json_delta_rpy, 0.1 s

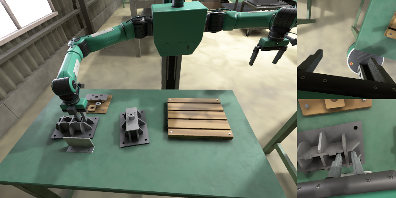R 621 -559 896, 1 0 -100, 4 100 0, 23. L 450 384 1049, -1 0 -100, 0 -100 0, 110. Base. Camera 1129 -200 1476, -73 -2 -68, 3 100 -6

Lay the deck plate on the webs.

{"right": {"position": {"x": -4.1, "y": 0.7, "z": 10.5}, "rotation": {"roll": 0.0, "pitch": 0.0, "yaw": 2.8}, "grip": 0.26}}
